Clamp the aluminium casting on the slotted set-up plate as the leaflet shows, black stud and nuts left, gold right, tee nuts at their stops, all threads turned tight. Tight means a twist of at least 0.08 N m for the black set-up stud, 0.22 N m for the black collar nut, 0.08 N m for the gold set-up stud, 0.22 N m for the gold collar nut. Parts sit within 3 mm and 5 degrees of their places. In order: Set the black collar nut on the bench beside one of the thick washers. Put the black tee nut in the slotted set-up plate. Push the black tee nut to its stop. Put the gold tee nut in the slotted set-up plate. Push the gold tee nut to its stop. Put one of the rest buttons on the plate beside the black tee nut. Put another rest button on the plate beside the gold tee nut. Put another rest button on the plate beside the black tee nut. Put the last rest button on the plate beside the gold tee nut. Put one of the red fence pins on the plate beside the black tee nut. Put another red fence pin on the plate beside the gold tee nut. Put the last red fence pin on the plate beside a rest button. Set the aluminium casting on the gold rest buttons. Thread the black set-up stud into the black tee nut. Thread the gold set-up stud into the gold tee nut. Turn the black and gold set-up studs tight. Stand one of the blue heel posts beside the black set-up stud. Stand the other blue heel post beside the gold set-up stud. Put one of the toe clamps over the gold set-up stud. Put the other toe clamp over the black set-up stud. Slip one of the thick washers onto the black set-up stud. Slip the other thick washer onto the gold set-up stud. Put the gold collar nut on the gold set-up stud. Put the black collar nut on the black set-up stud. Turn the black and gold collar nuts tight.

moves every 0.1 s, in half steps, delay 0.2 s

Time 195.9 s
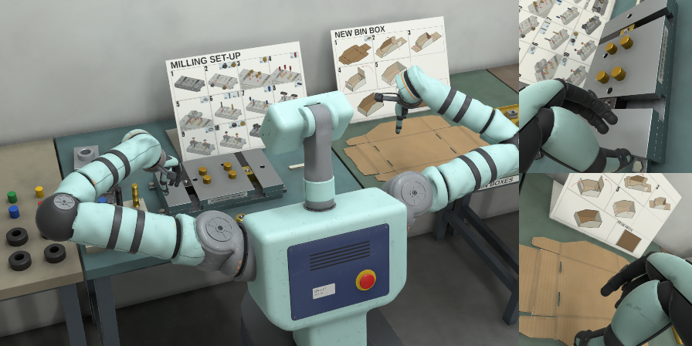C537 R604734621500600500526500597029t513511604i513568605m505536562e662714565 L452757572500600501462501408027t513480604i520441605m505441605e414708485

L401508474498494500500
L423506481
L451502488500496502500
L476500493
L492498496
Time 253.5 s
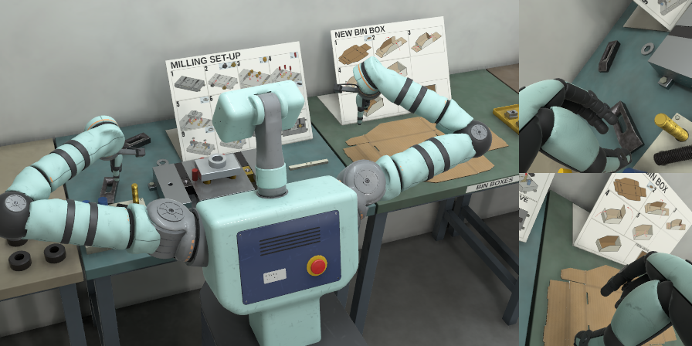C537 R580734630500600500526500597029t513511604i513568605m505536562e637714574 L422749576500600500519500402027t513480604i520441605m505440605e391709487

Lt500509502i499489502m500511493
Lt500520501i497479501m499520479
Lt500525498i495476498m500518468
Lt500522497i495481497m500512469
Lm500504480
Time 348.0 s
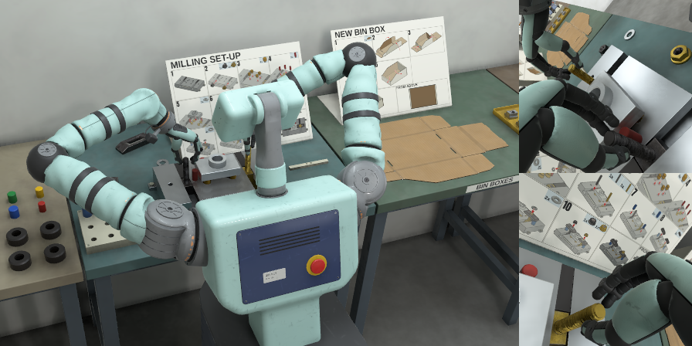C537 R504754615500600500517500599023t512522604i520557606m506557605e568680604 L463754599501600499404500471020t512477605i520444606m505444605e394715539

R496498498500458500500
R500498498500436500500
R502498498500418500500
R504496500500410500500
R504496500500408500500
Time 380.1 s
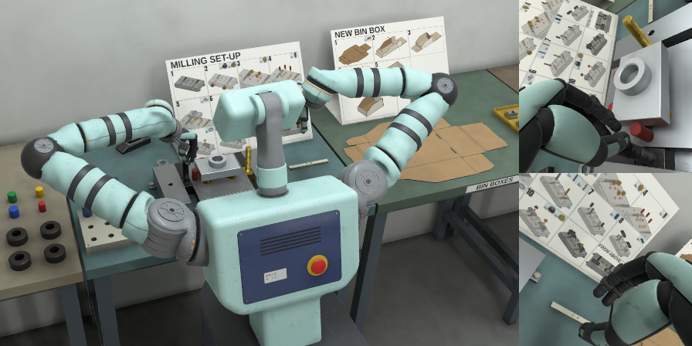C537 R538733614500600500488500599028t513519605i520559605m506560605e616692592 L464754599501600501450501413011t519471603i520448606m505447605e394708532

Lt500499500
Lt502496500
hold
hold
L498478498t501499500
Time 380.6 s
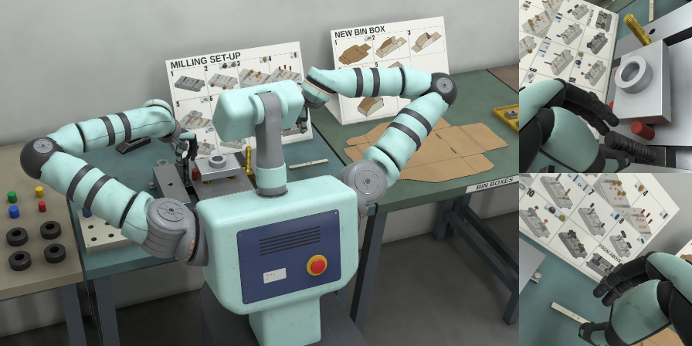C537 R538733614500600500488500599028t513519605i520559605m506560605e616692592 L463754600501600501450501413024t511480604i520443606m505443605e393708532

L494456498498498500500
L478440489498492500500
L457436478500486500500t500503500i500497500m500498500
L433464463500478500500t500506500i500494500m500494500
L414500455500472500500i500494500
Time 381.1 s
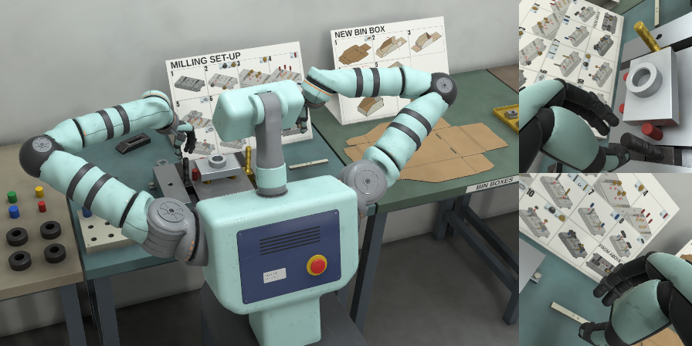C537 R538733615500600500488500599028t513519605i520559605m506560605e616692592 L461746599501600500453500412022t512478604i520443606m505443605e394705529

L406520454500468502500
L406526452500468502500
L408528452498470500500
L408528454498470500500
L408528454498468502500
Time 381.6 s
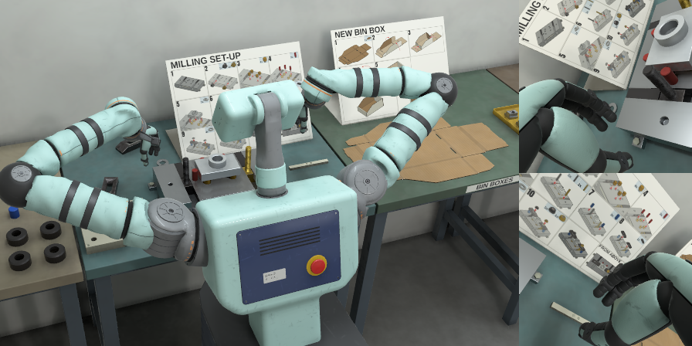C537 R538733614500600500488500599028t513519605i520559605m506560605e616692592 L438746588501600501477501403034t512484604i520437606m505437606e389707504

L408526454500468502500
L410526453500470502500
L414524455498472502500e520508439
L435518466498478502500e513510461
L459510480500486500500
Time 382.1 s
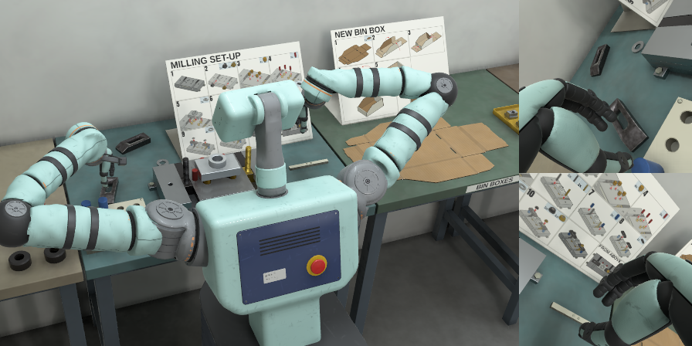C537 R538733614500600500488500599028t513519605i520559605m506560605e616692592 L413754575501600501506501400034t512484604i520437606m505437606e393710480

L480504489500492500500
L492500494500496502500
hold
L502496498
hold
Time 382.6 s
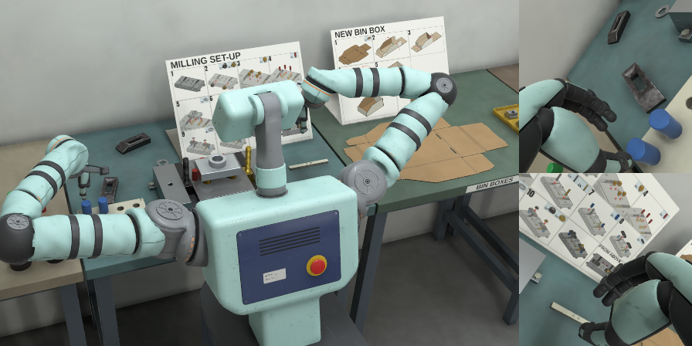C537 R538733614500600500488500599028t513519605i520559605m506560605e616692592 L402758570501600500518500402034t512484604i520437606m505437606e396711473

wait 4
L504496500
hold
hold
hold
L502508498
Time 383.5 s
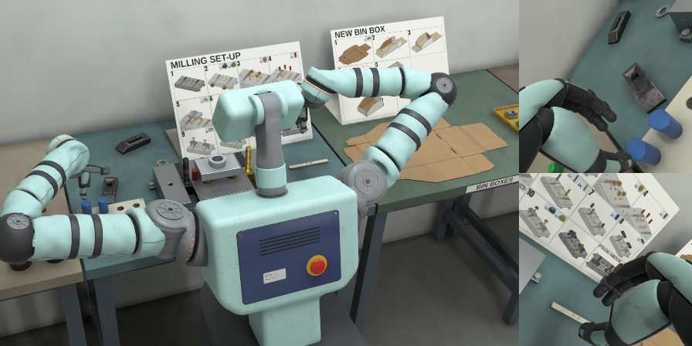C537 R538733614500600500488500599028t513519605i520559605m506560605e616692592 L402758570500600500518500402034t512484604i520437606m505437606e396711473

L502522496
L502532496
L500538498498500500500
L500534498
L502526498
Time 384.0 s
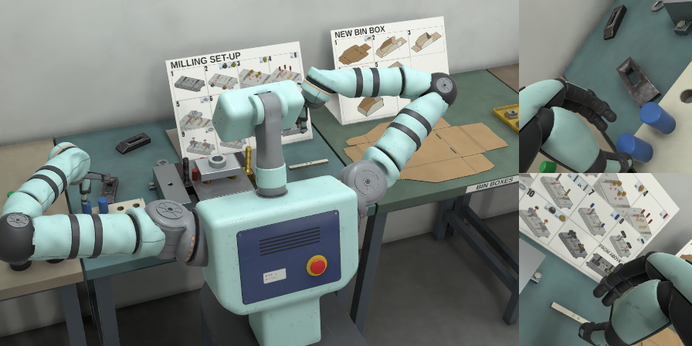C537 R538733614500600500488500599028t513519605i520559605m506560605e616692592 L402764569500600500518500402034t512484604i520437606m505437606e396711473

L502512498
hold
L502496498
Lt500496500i500504500m500503500
Lt500494500i500506500m500506500
Li500506500
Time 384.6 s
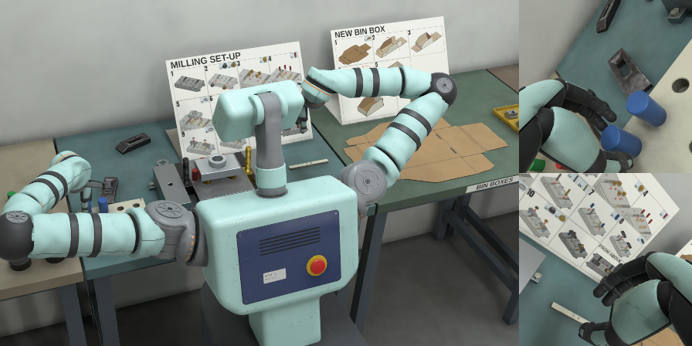C537 R538733614500600500488500599028t513519605i520559605m506560605e616692592 L402769569500600499518499402034t512484604i520437606m505437606e395711474

Lt500495500i500506500m500506500
Lt500496500i500506500m500506500
Lt500501500i500506500m500506500
Li500507500m500501500
Lt501495499i499503499m500502499
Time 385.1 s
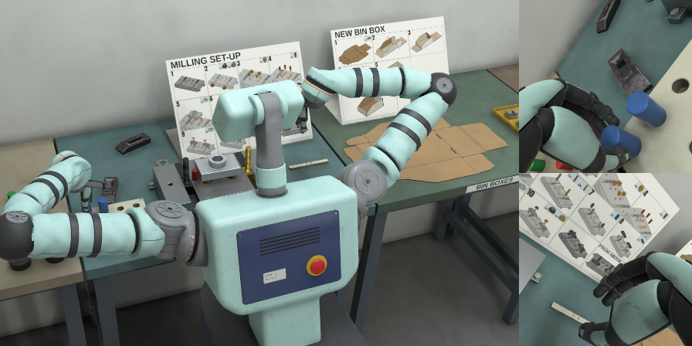C537 R538733614500600500488500599028t513519605i520559605m506560605e616692592 L402769569500600500518499402020t512478605i520445606m505445606e395711474

Lt501487497i499503498m500503498
Lt502485496i499503498m500505497
Lt501489497m500504498
Li499505498m500506498
Li499506498
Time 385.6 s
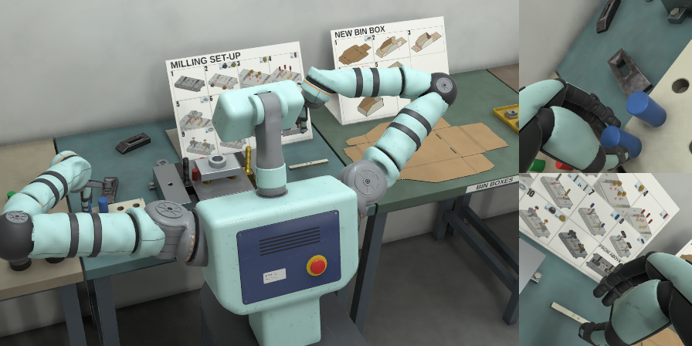C537 R538733614500600500488500599028t513519605i520559605m506560605e616692592 L402769569500600499518499402017t513477604i520447605m505446605e395711474

hold
Lt501489498
L502492498t501488497
L502476498
L502456500
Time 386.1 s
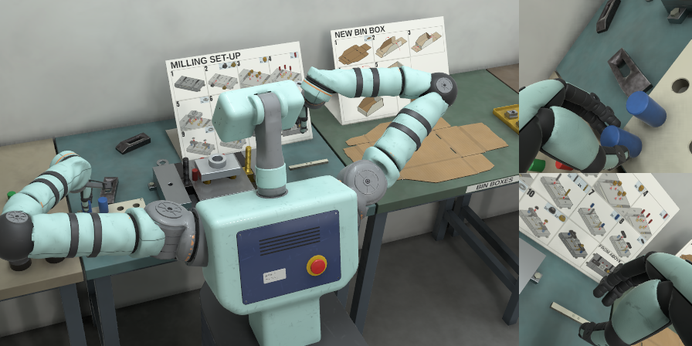C537 R538733614500600500488500599028t513519605i520559605m506560605e616692592 L402769569500600499518499402017t513477604i521447605m506446605e395711474

L510430504
L524412511t501487496i498506498m499507497
L553424526t501486496i498507498
L580450539
L592474546i499507498
